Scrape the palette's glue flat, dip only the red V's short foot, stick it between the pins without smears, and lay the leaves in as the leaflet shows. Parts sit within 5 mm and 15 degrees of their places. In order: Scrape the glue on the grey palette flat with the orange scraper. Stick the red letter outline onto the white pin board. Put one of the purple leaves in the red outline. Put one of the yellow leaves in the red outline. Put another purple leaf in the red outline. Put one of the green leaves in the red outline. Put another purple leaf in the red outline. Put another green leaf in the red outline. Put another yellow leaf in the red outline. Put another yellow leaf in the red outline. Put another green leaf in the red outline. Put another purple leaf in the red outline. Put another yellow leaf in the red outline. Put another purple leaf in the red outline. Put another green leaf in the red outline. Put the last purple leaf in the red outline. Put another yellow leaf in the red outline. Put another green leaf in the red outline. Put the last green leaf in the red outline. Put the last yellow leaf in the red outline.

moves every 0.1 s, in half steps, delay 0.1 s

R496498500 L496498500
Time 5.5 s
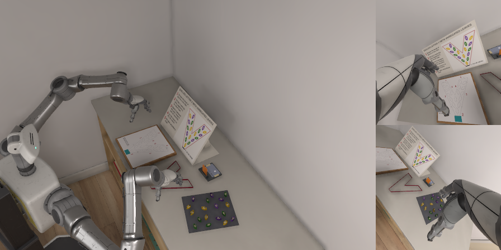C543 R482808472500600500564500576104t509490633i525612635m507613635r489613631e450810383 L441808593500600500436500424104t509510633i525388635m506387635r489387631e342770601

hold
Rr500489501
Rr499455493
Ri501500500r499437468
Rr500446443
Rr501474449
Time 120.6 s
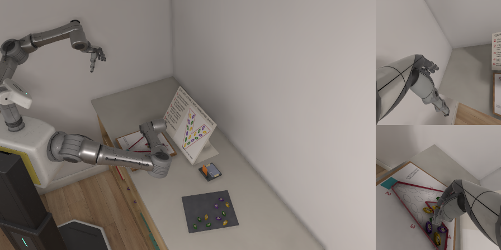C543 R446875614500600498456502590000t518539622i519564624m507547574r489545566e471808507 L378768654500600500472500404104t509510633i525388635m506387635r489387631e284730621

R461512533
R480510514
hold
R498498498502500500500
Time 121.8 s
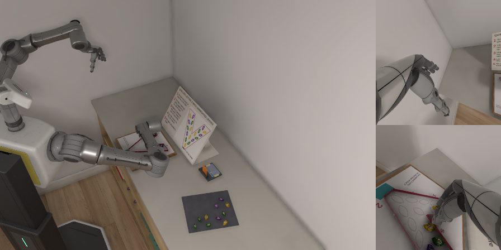C543 R441881618499600501453499588000t518539622i519564624m507547574r489545566e468814511 L378768654500600500472500404104t509510633i525388635m506387635r489387631e284730621

R498504500
R496500498500500498500
hold
hold
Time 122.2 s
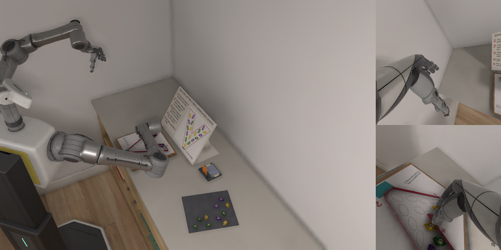C543 R441882618500600501453499588000t518539622i519564624m507547574r489545566e468814511 L378768654500600500472500404104t509510633i525388635m506387635r489387631e284730621

R498496500t501503499i500497499m500500499
R498494500t500501500i500499500m500500499
R498490500t500499500i500501500m500500501
R498486498m500500501
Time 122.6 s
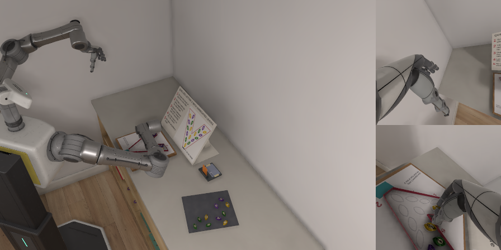C543 R441882619500600501453499588001t518538623i519564624m507547574r489545566e468814511 L378768654500600500472500404104t509510633i525388635m506387635r489387631e284730621

R498478498t500499500i500501500
R502470496t500498500i500502500
R516472482498500502500t499495500i499505500m500500502r500499503
R537480463496500502500t499492500i499508500m500500504r500499504
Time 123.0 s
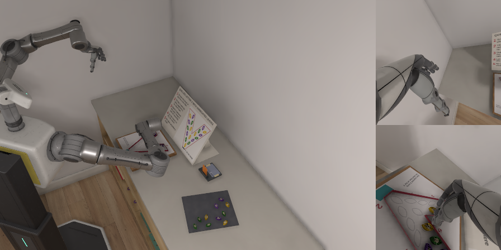C543 R443877617499600500453499588004t517536622i519567624m507547575r489545566e469810510 L378768654500600500472500404104t509510633i525388635m506387635r489387631e284730621

R557490441496502504500t498490500i498509500m500500504r500499504
R573496425494504504500m500500503r500500503
R580500417494508504500r500500502
R580502417494510502500m500500501
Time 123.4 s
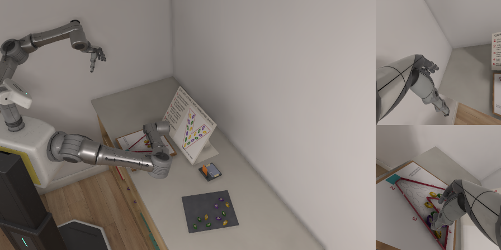C543 R457876603497600497456501590018t516527622i517575624m507547579r489544571e473801498 L378768654500600500472500404104t509510633i525388635m506387635r489387631e284730621

R580502415494514502500
R578502415494516502500
R578502415494516502500
R578502415494518502500
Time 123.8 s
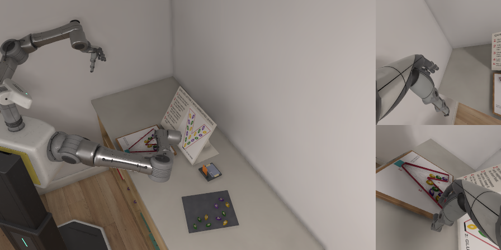C543 R474877586495600494466504594019t516526622i517576624m507547580r489544571e475791486 L378768654500600500472500404104t509510633i525388635m506387635r489387631e284730621

R576500415494522500500
R576500413494524500500
R576502411494524500500e497462468
R574502413494526500500e496464474
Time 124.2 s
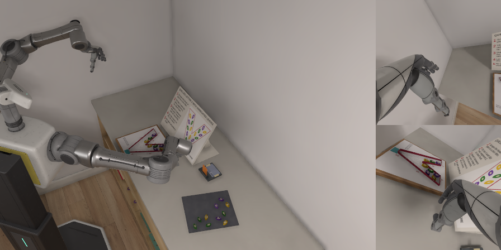C543 R491878568493599491482507598019t516526622i517576624m507547580r489544571e474782477 L378768654500600500472500404104t509510633i525388635m506387635r489387631e284730621

R574500413494528500500e494466474
R576498411496530500500e496470478
R574498409496530500500e496478480
R572500409494532498500
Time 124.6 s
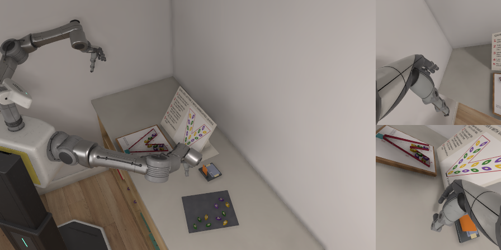C543 R507878550491599490503510599019t516526622i517576624m507547580r489544571e473774472 L378768654500600500472500404104t509510633i525388635m506387635r489387631e284730621

R572498409494536498500
R572500409494538498500
R572498409494538498500
R572498407494540498500
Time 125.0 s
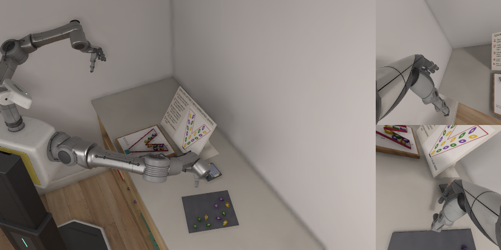C543 R523878532489599489529514595019t516526622i517576624m507547580r489544571e472770468 L378768654500600500472500404104t509510633i525388635m506387635r489387631e284730621

R570498407494542498500
R568498407492544498500
R568498405492546498500
R568498405492548498500e504512506
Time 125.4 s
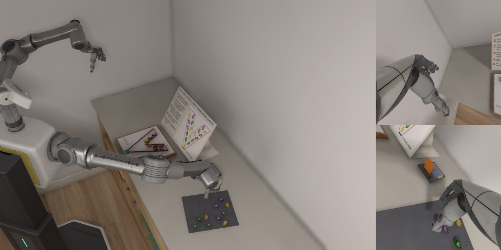C543 R539879513486598489557517580019t516526622i517576624m507547580r489544571e471770467 L378768654500600500472500404104t509510633i525388635m506387635r489387631e284730621

R566502405492552498500
R560504415492550498500
R545510431492540498500
R529512453494528498500
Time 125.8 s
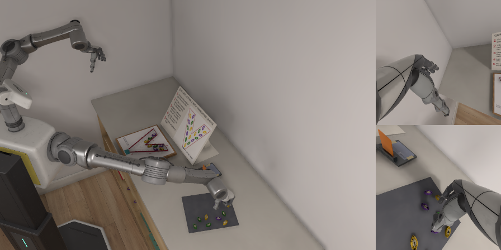C543 R552880496482598490581521555019t516526622i517576624m507547580r489544571e472774468 L378768654500600500472500404104t509510633i525388635m506387635r489387631e284730621

R512508474496516498500
hold
hold
hold
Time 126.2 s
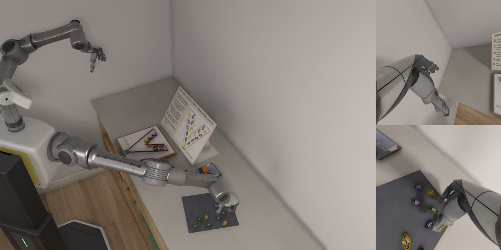C543 R554881493482598489585521549019t516526622i517576624m507547580r489544571e472776468 L378768654500600500472500404104t509510633i525388635m506387635r489387631e284730621

R498514500t500502500i500497500
R500528502500498500500t501506500i501494500
R498532502
R498522500500498498500t501505500i501494500
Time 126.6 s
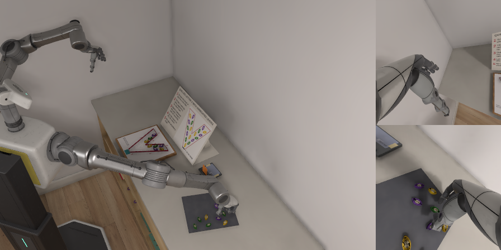C543 R554886493482598489584521550012t516531623i518571624m507547580r489544571e472781468 L378768654500600500472500404104t509510633i525388635m506387635r489387631e284730621

R496510500t501505500i501494500
R496500500t501505500i501494500
Rt501505500i501494500
Rt501505500i500494500
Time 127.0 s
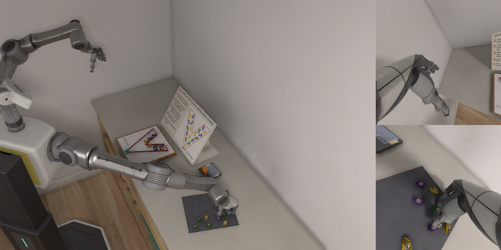C543 R554888493482598489584521550003t517536622i519564624m507547580r489544571e472783468 L378768654500600500472500404104t509510633i525388635m506387635r489387631e284730621

Rt501505500i500494500
Rt500503499i500497498
Ri501497497m500500498r500500498
R496496498m500500497r500500497
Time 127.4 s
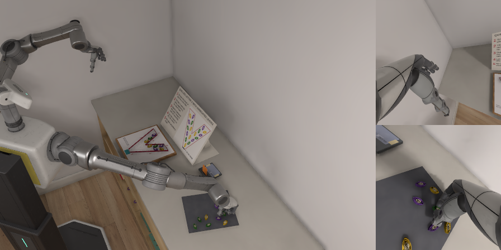C543 R554888494482598489584521550001t517537623i519562624m507547579r489544571e472783469 L378768654500600500472500404104t509510633i525388635m506387635r489387631e284730621

R498492498t500503499m500500496r500500497
R498488498m500500497r500500497
R498476498
R494468502t500504499i500498500m500501498r500501498
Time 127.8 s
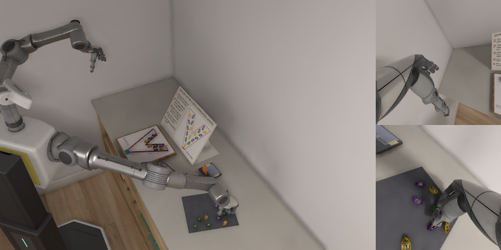C543 R554886493483598489584521550001t517537623i519562623m507547575r489544567e472781468 L378768654500600500472500404104t509510633i525388635m506387635r489387631e284730621

R482462516498498502500
R467462531498494506500
R447470555496490508500
R431480571494488510500
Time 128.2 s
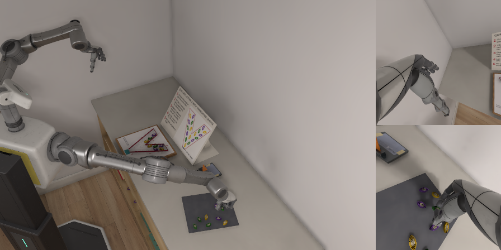C543 R548879500480597486581524553001t517538623i519562624m507548574r489545566e472770469 L378768654500600500472500404104t509510633i525388635m506387635r489387631e284730621

R423486581496486510500
R420490583496486508500
R418492583498486506500
R418494583498486504500
